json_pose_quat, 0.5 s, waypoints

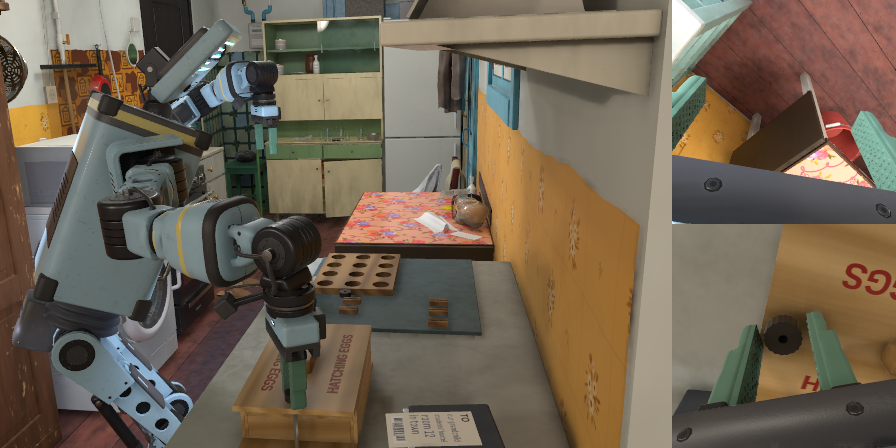R 115 -837 97, -1 0 -100, 10 99 -1, 34. L 430 168 296, 0 0 -100, 0 100 0, 110. Base. Camera -148 -1580 540, 40 88 -25, 91 -42 -3
{"right": {"position": [0.115, -0.837, 0.097], "rotation": [0.005, -0.052, -0.999, 0.002], "gripper": 0.034}, "left": {"position": [0.430, 0.168, 0.296], "rotation": [0.000, 0.000, 1.000, 0.000], "gripper": 0.110}, "base": [0.000, 0.000, 0.000]}

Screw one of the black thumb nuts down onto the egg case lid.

{"right": {"rotation": [0.006, 0.468, -0.884, -0.002]}, "left": {"position": [0.429, 0.168, 0.295]}}
